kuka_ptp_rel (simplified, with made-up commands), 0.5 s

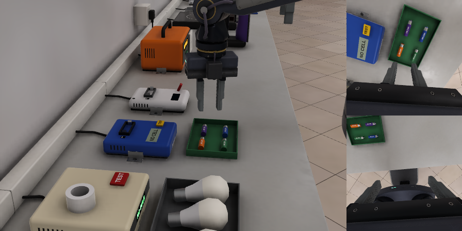R joints -47 19 -9 86 -13 88 40, 376 -34 286, 0 0 -100, 0 -100 0, 110. L joints 0 38 9 76 -27 72 -57, 553 200 118, 0 0 -100, -97 -26 0, 32. Torso joints 541. Camera 504 1095 492, 14 -90 -41, -99 -15 0

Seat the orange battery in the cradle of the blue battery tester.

L: PTP_REL {A1 1.93, A2 5.64, A3 1.88, A4 -0.79, A5 -3.06, A6 -4.14, A7 -12.10}
L: GRIP(27.9)
